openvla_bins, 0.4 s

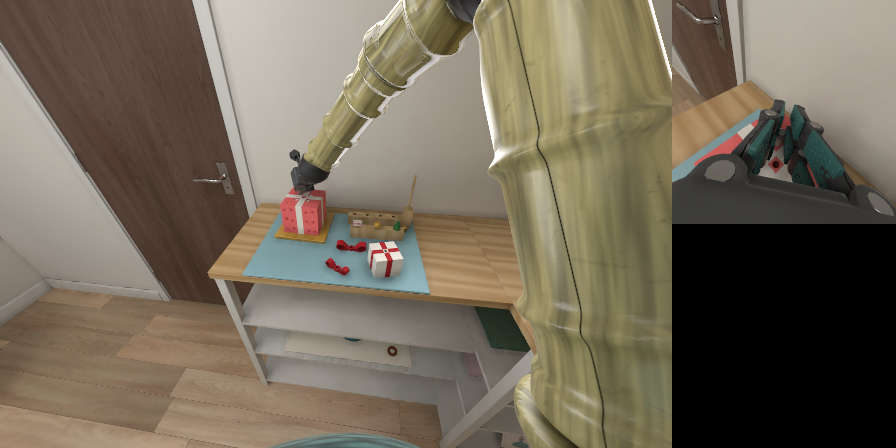R -134 -148 829, -33 2 94, 92 -23 33, 11. Camera 543, 0 -81 -58

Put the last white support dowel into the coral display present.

128 132 132 128 128 128 19
